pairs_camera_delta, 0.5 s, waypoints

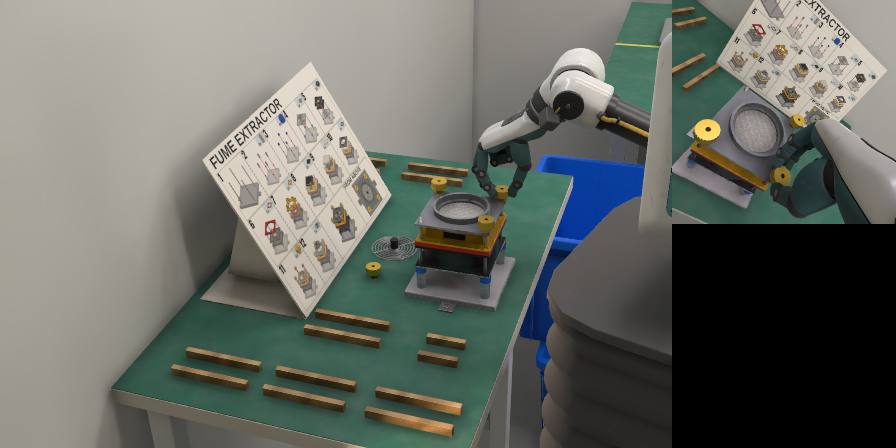R 266 -57 1536, 5 86 50, -92 -15 36, 15, tips 13 30 124, 24 58 125, 8 62 126, -10 41 57, -22 41 51. Base. Camera 893, -6 -86 -50

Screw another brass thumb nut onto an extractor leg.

position x=+0 y=-1 z=+2 rotation rx=+2.1 ry=+27.7 rz=+15.9 grip=-15 thumb thumb_x=+8 thumb_y=+28 thumb_z=-11 index index_x=-2 index_y=-10 index_z=-4 middle middle_x=-2 middle_y=-18 middle_z=-9 ring ring_x=+0 ring_y=+2 ring_z=-1 little little_x=+0 little_y=+0 little_z=+0 | base forward=+0 left=+0 turn_left=+0.0
